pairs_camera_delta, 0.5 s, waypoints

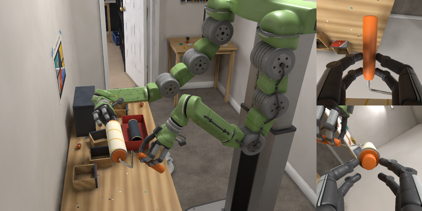R -188 78 1140, 25 44 -86, -47 -72 -51, 40, tips 18 -28 147, 18 28 147, -18 27 146, -18 -27 147. L -44 193 1110, -61 75 24, 23 46 -86, 21, tips 18 18 145, 18 -19 146, -18 -19 146, -18 18 146. Base. Camera 938, 1 -88 -48

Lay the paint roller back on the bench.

R: position x=+1 y=-17 z=-9 rotation rx=-15.8 ry=-28.1 rz=+55.3 grip=-1 thumb thumb_x=+0 thumb_y=+0 thumb_z=+0 index index_x=+0 index_y=+0 index_z=+0 middle middle_x=+0 middle_y=+0 middle_z=+0 ring ring_x=+0 ring_y=+0 ring_z=+0 | L: position x=+0 y=-1 z=+0 rotation rx=+0.1 ry=-0.3 rz=+0.0 grip=-15 thumb thumb_x=+0 thumb_y=-23 thumb_z=-11 index index_x=+1 index_y=+34 index_z=-18 middle middle_x=+0 middle_y=+37 middle_z=-22 ring ring_x=+0 ring_y=-35 ring_z=-20 | base forward=-1 left=+0 turn_left=+0.0
